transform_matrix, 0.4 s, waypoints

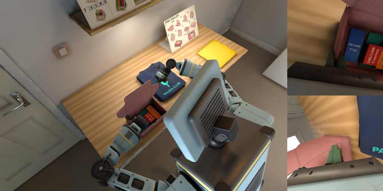R 615 -146 142, -3 72 -69, -2 -70 -72, 0. L 489 135 47, 24 0 -97, 0 -100 0, 9. Base. Camera 160 356 1090, 41 -35 -84, -66 -75 0
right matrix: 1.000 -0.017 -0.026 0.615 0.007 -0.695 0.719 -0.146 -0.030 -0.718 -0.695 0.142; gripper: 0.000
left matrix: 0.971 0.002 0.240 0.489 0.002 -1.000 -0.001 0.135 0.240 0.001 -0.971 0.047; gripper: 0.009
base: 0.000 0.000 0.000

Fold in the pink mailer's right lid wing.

right matrix: 0.941 0.206 0.270 0.572 -0.007 -0.783 0.622 -0.141 0.340 -0.587 -0.735 0.142
left matrix: 0.971 0.004 0.239 0.488 0.003 -1.000 0.005 0.135 0.239 -0.004 -0.971 0.046; gripper: 0.000
